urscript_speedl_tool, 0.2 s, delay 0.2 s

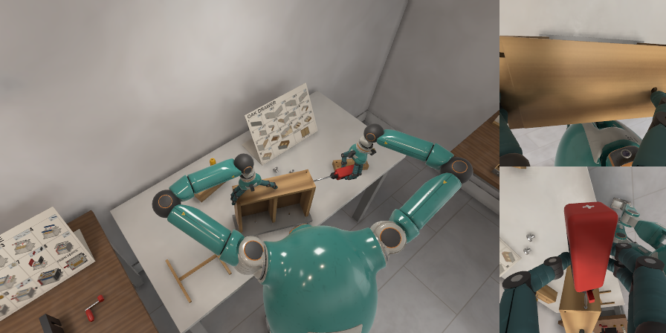R 400 1130 817, -24 97 -5, 33 4 -94, 34, tips 0 -21 141, 12 31 148, -12 31 148. L 2 1139 704, 16 99 5, 95 -17 25, 126, tips 0 92 134, 12 -93 134, -12 -93 134. Base. Camera 1403, -1 80 60, 100 2 0

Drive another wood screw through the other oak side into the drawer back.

speedl(in_tool([0.071, 0.007, -0.019, 0.00, 0.00, 0.00]), a=5) # right
rq_move(215) # right
set_thumb([0.000, 0.000, 0.000]) # right
set_index([0.000, 0.000, 0.000]) # right
set_middle([0.000, 0.000, 0.000]) # right
speedl(in_tool([0.000, 0.000, 0.000, 0.00, 0.00, 0.00]), a=5) # left
rq_move(0) # left
set_thumb([0.000, 0.000, 0.000]) # left
set_index([0.000, 0.000, 0.000]) # left
set_middle([0.000, 0.007, 0.001]) # left
set_base([0.000, 0.001, 0.00])
